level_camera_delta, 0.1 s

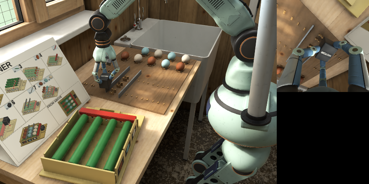R -136 560 982, 3 100 2, -98 3 20, 48, tips 0 -16 145, 35 20 146, -34 19 146. Base. Camera 650, 0 55 84, 100 0 0

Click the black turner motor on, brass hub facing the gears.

R501499482499481500485t500522488i458481478m541481478
